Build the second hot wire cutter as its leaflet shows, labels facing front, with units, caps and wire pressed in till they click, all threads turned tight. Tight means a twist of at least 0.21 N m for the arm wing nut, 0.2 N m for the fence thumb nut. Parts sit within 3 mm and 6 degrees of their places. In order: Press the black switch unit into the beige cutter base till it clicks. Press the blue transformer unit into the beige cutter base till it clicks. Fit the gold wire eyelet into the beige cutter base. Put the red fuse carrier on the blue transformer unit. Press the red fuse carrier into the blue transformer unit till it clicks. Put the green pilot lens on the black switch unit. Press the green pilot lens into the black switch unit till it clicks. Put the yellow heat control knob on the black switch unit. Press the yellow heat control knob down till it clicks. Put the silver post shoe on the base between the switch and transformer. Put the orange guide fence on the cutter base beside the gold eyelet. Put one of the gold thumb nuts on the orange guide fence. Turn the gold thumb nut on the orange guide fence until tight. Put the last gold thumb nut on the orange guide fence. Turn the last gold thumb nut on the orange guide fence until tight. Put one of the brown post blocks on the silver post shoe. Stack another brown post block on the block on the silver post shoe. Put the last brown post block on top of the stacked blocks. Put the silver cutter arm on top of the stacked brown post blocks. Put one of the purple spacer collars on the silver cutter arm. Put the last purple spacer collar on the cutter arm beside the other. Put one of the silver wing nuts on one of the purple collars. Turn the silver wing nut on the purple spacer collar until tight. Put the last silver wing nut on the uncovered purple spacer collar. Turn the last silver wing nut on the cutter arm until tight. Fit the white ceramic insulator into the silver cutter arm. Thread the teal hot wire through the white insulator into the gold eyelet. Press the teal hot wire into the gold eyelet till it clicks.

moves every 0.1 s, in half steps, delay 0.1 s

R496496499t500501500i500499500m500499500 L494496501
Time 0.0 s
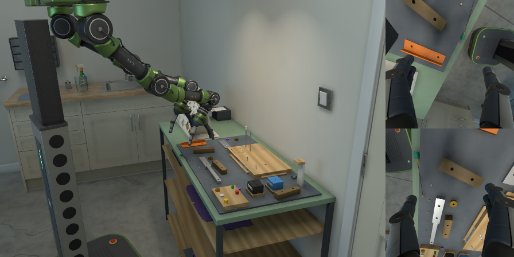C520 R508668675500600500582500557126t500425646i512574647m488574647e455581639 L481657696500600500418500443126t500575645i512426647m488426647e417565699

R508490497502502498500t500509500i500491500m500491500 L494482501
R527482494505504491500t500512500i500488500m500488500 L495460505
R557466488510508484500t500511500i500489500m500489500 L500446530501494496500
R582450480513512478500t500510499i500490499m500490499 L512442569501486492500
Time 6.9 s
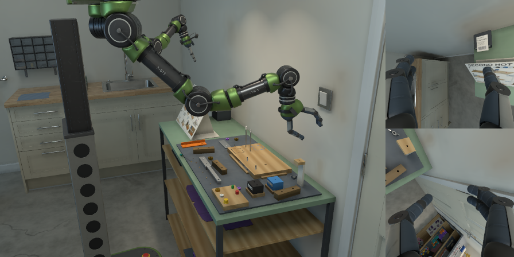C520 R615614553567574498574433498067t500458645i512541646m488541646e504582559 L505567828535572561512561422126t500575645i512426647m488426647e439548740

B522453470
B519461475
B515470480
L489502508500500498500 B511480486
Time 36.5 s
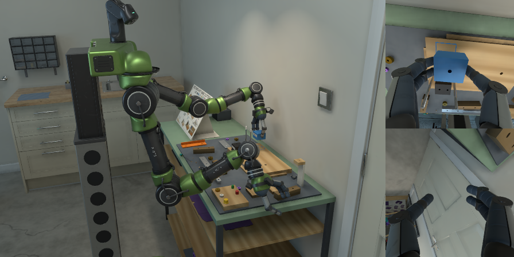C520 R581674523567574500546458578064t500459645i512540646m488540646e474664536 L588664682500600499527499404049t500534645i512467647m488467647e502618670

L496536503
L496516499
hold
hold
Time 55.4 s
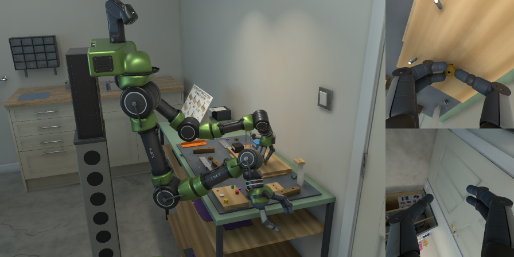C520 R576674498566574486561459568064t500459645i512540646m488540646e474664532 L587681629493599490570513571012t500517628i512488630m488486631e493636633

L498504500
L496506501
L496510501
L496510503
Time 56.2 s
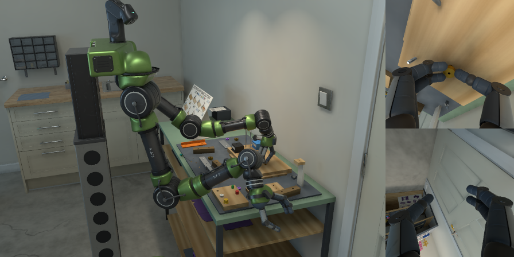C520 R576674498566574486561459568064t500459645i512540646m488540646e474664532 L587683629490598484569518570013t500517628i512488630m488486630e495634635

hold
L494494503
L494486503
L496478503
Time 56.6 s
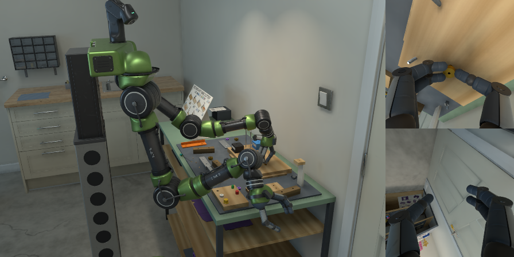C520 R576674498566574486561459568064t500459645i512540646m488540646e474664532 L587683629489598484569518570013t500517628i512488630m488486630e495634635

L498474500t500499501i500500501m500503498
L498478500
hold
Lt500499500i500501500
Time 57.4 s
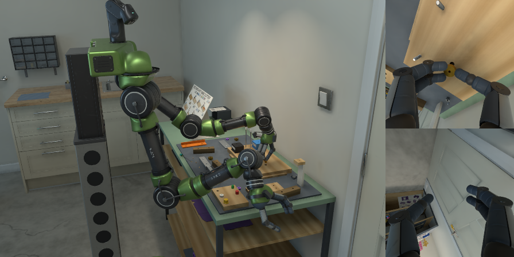C520 R576674498566574486561459568064t500459645i512540646m488540646e474664532 L587679629489598485569518570013t500517630i512488631m488487630e496634635

L500512498509500519500m500502499
L500510498508500517500
L498506500
L496504501t500498499i500502498
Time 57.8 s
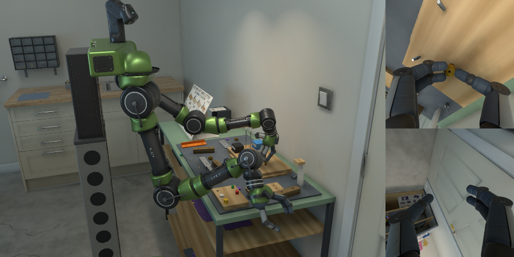C520 R576674498566574486561459568064t500459645i512540646m488540646e474664532 L587681629480597488567522571012t500517629i512488631m488487630e500628633

L496506503
L496510503
L498512502i500503499
L498508500
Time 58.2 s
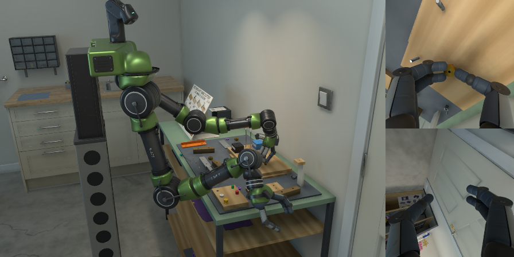C520 R576674498566574486561459568064t500459645i512540646m488540646e474664533 L587682629480597489567522571012t500516629i512488630m488487630e500627633

Lm500503498
Lt500498500i500503499
hold
R498498502
L496502503
L496494503
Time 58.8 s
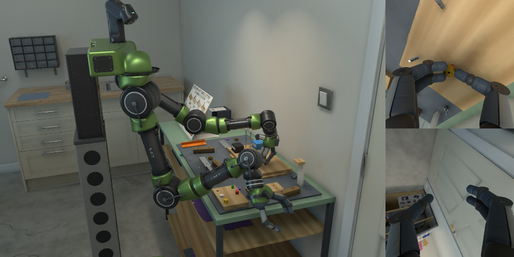C520 R576674498566574486561459568064t500459645i512540646m488540646e474664532 L588683629480597489567522571011t500516629i512488630m488487630e500627633

L496486503
L496478503
L496472501
L496478501
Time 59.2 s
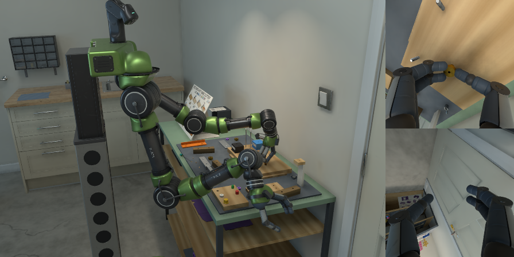C520 R576674498566574486561459568064t500459645i512540646m488540646e474664533 L587681629480597489567522571012t500516629i512488631m488487630e500627633

hold
hold
hold
hold
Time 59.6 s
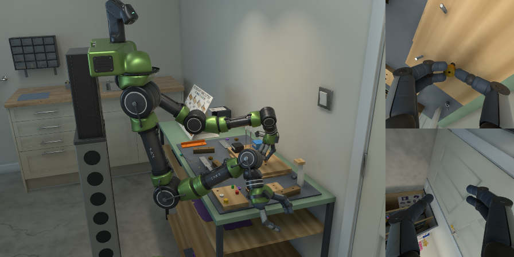C520 R576674498566574486561459568064t500459645i512540646m488540646e474664533 L587679629480597489567522571012t500516629i512488631m488487630e500627633

L498508500487500492500
L498516500474500486500
L496516503476500485500
hold
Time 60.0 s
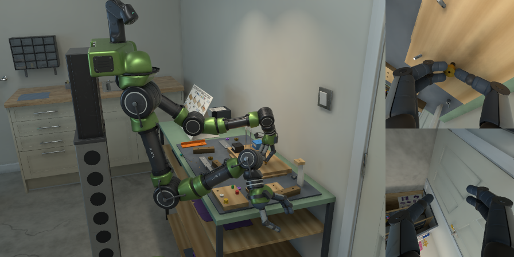C520 R576674498566574486561459568064t500459645i512540646m488540646e474664533 L587681628485597480568525569012t500517629i512488631m488487630e499630635

L498504500
L498508500
L498512500
L496512503
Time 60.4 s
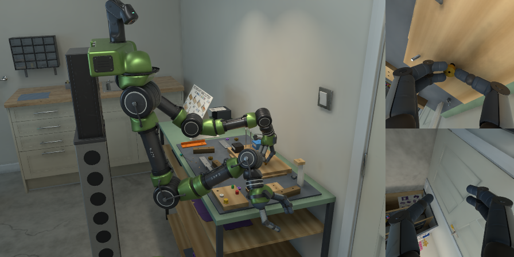C520 R576674498566574486561459568064t500459645i512540646m488540646e474664533 L588682628487596477569525568012t500517629i512488631m488487630e496633637

L496508503
hold
hold
Lt500497499m500502500
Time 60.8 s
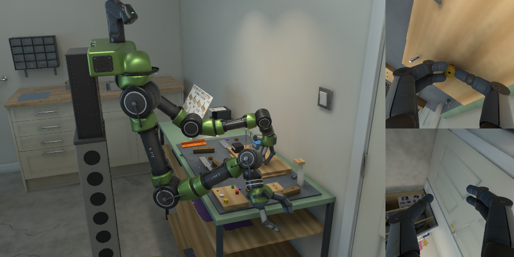C520 R576674498566574486561459568064t500459645i512540646m488540646e474664533 L588683629488596477569525568012t500517629i512488630m488487630e496633637

hold
hold
L498496500
L498486500
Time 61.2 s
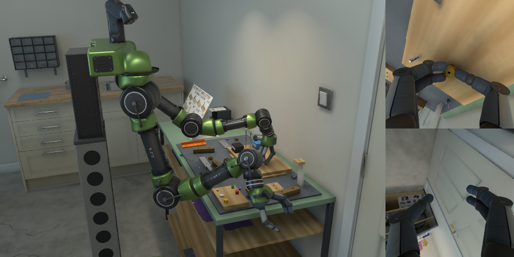C520 R576674498566574486561459568064t500459645i512540646m488540646e474664533 L588683629488596477569525568012t500516629i512488630m488487630e496633637

L498478500
L498474500
L496478501
hold
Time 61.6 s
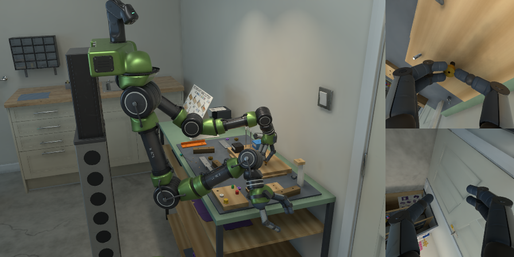C520 R576674498566574486561459568064t500459645i512540646m488540646e474664532 L588680628487596477569525568012t500516629i512488631m488487631e497632637

hold
hold
hold
L497508505501500504500
L495514505501500508500
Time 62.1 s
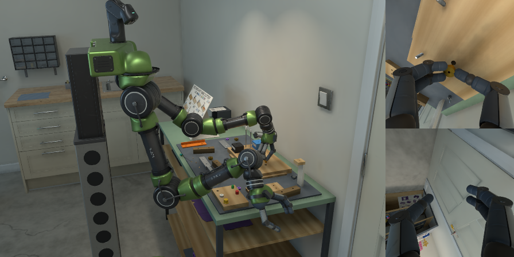C520 R576674498566574486561459568064t500459645i512540646m488540646e474664532 L588679628487596477569525568012t500516629i512488631m488487631e497632636

L495512505501500508500
L497506505
L496506503
L496508503
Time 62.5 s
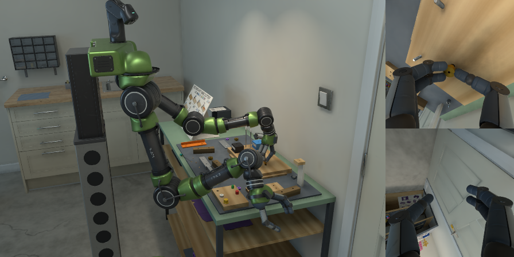C520 R576674498566574486561459568064t500459645i512540646m488540646e474664533 L587681629483596478568528568012t500516629i512488631m488487631e498630637

L496510501
L496510501
L496508501
hold
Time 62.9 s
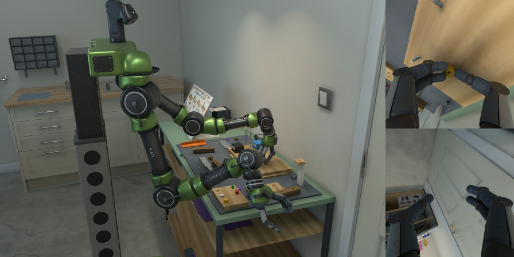C520 R576674498566574486561459568064t500459645i512540646m488540646e474664533 L587682629484596478568528568012t500516629i512488630m488487631e498631637

L496506503
hold
hold
L496496503
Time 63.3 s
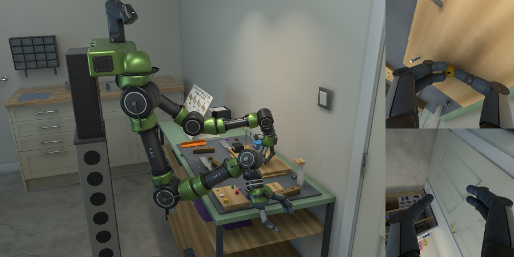C520 R576674498566574486561459568064t500459645i512540646m488540646e474664533 L587683629484596478568528568011t500516629i512488630m488486630e498630637

L496486503
L496478503
L496474501
L496480501
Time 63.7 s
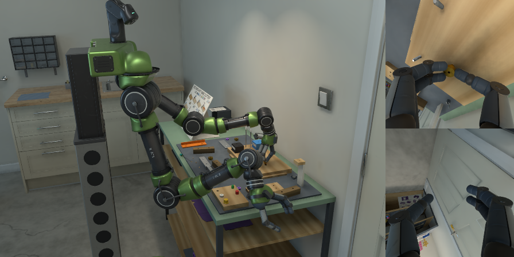C520 R576674498566574486561459568064t500459645i512540646m488540646e474664532 L587681629483596478568528568012t500516629i512488631m488487631e498631637

hold
hold
hold
hold
L498506500496500501500
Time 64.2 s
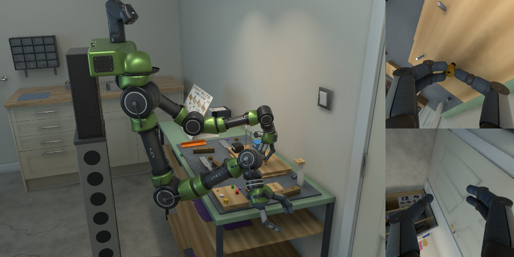C520 R576674498566574486561459568064t500459645i512540646m488540646e474664533 L587679629483596478568528568011t500516629i512488631m488487631e498630637

L498512498490500499500
L498512498
hold
L498504500
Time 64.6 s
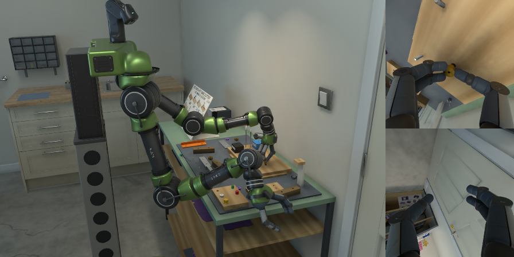C520 R576674498566574486561459568064t500459645i512540646m488540646e474664533 L587681629483595474568530567011t500516629i512488631m488487631e498631637

L498508500
L496512501
L496512501
hold
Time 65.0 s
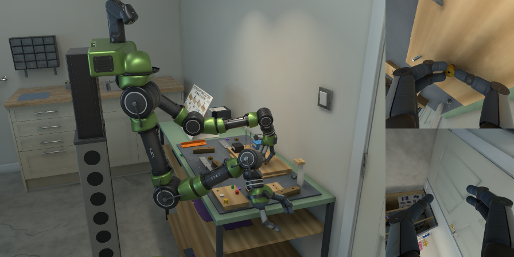C520 R576674498566574486561459568064t500459645i512540646m488540646e474664533 L587682629483595473568530567011t500516629i512488630m488487631e498631638

hold
hold
L496496503
L496488501
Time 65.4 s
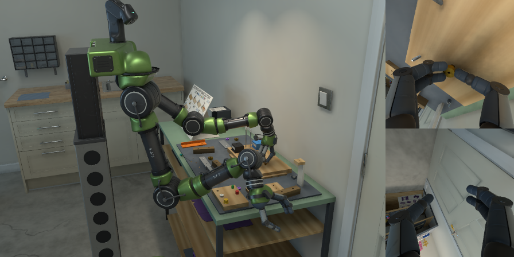C520 R576674498566574486561459568064t500459645i512540646m488540646e474664533 L587683629484595473568530567011t500516629i512488630m488487630e498631638

L496478501
L496474501
L498478500
hold
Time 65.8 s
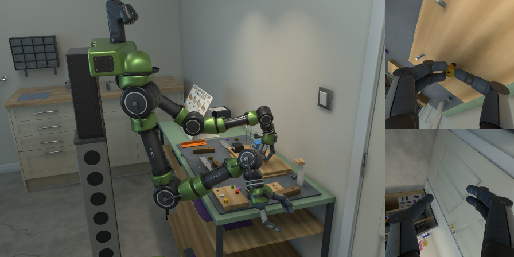C520 R576674498566574486561459568064t500459645i512540646m488540646e474664532 L587680629484595473568530567012t500516629i512488631m488486631e498631638

hold
hold
L499508504500500498500
L499516506
hold
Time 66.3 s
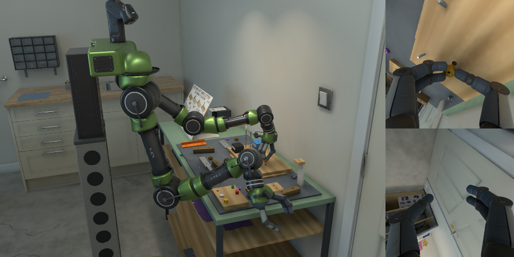C520 R576674498566574486561459568064t500459645i512540646m488540646e474664533 L587679629484595473568530567012t500516629i512488631m488486631e498630638

L498508502500500498500
L498506500
L496508501
L496510503
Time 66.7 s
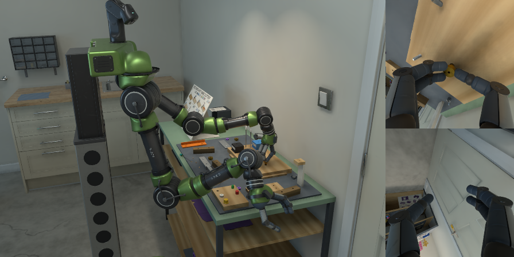C520 R576674498566574486561459568064t500459645i512540646m488540646e474664533 L588681629485595473568530567012t500516629i512488631m488486631e498631638

L496510503
L498508502
Lm500504498
hold
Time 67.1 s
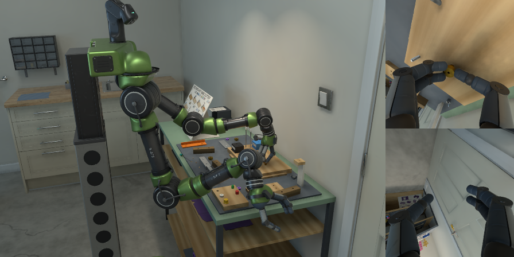C520 R576674498566574486561459568064t500459645i512540646m488540646e474664533 L588683629485595473568530567011t500515629i512488631m488486631e498631638

hold
L496496503
L496486503
L496478503
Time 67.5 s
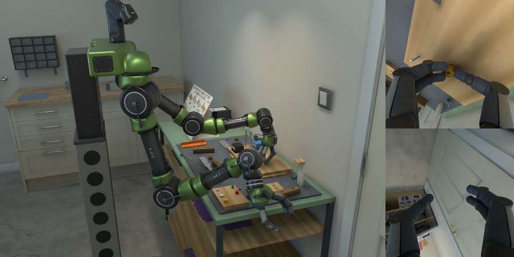C520 R576674498566574486561459568064t500459645i512540646m488540646e474664532 L588683629485595473568530567011t500515629i512488631m488486631e498631638

L496474503
L496480501
hold
hold
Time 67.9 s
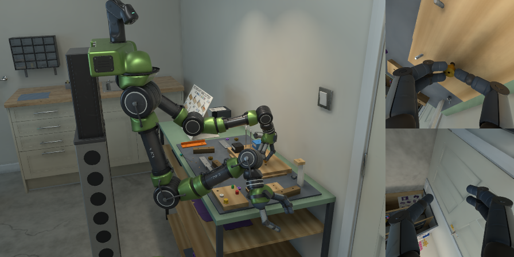C520 R576674498566574486561459568064t500459645i512540646m488540646e474664533 L587679629485595473568530567011t500516629i512488631m488487631e498631638

hold
hold
L496508501495500495500
L496516501490500489500
L494516501490500489500
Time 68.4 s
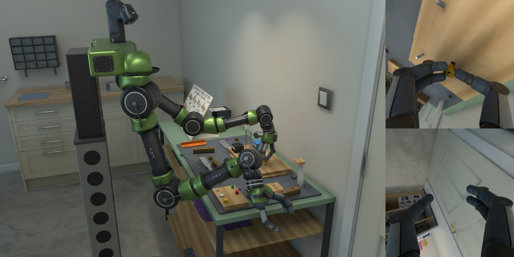C520 R576674498566574486561459568064t500459645i512540646m488540646e474664533 L588679629485595473569530566011t500516629i512488631m488487631e498631638

hold
hold
hold
hold
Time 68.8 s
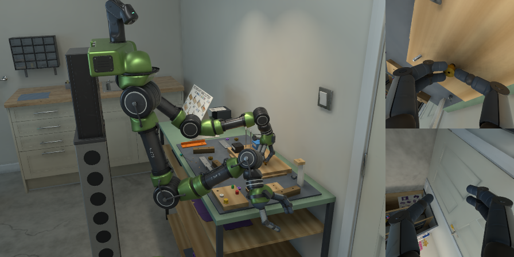C520 R576674498566574486561459568064t500459645i512540646m488540646e474664533 L587682629490594469570529565011t500516629i512488631m488487631e495635639

L498500502
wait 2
L498500502
L498504500
L498508500
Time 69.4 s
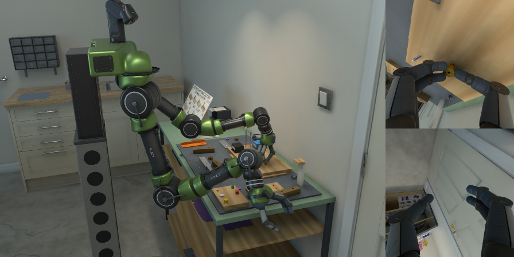C520 R576674498566574486561459568064t500459645i512540646m488540646e474664533 L587682629490594469570529565011t500516629i512488631m488487631e495635639

L498508500
hold
hold
hold
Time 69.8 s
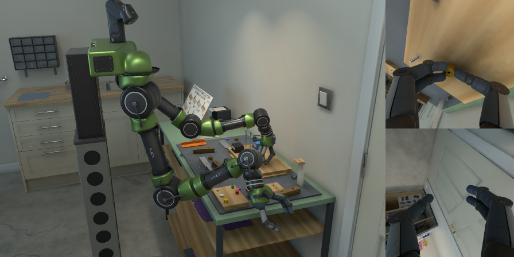C520 R576674498566574486561459568064t500459645i512540646m488540646e474664533 L588683629489594469570529565011t500516629i512488631m488487631e495635639

L496504503
L496508503
hold
hold
hold
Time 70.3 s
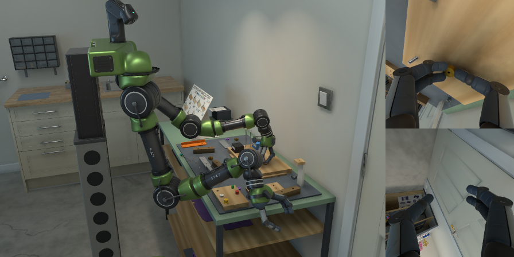C520 R576674498566574486561459568064t500459645i512540646m488540646e474664533 L588684629490594469570529565011t500515629i512488631m488487631e495635639

L498498500t500499500i500501499m500502499
L498496502t500500501i500501500m500501500
Lt500502500i500498500m500498500
L498492502t500503500i500497500m500497500
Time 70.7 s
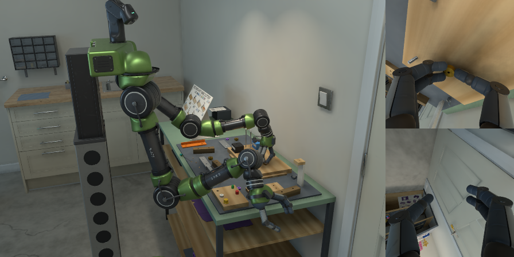C520 R576674498566574486561459568064t500459645i512540646m488540646e474664532 L588684629490595469570529565012t500516629i512487631m488486631e495635639

L498474500t500505500i500496500m500496500
L498456500t500506500i500492500m500493500
L496458501
hold
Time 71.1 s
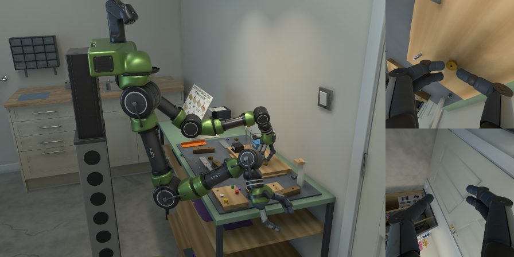C520 R576674498566574486561459568064t500459645i512540646m488540646e474664532 L588680629490595469570529565022t500521629i512482631m488481631e495634639

hold
hold
hold
R486498472500508500500 L486498484502502500500t500499500i500501499m500502499
R471498441500516500500 L472496462504504497500t500497499i500503499m500503499
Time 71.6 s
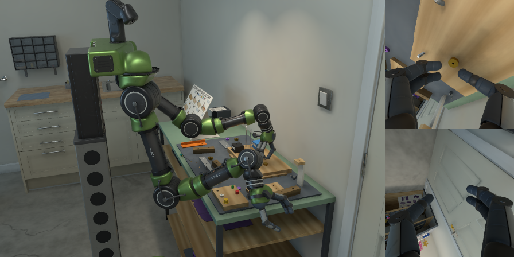C520 R576674498566574486561459568064t500459645i512540646m488540646e474664533 L587678629490594469570529565027t500523629i512478631m488478631e495634639

R462498419500520498500 L452496432508506497500t500499500i500501500m500501500
R459498413500522498500 L439494410510508497500t500497499i500502499m500502499
R459498413500522500500 L429494397512510496500t500500501i500501500m500501500
R462498419500522500500 L426494393514512496500t500498499i500502499m500502499
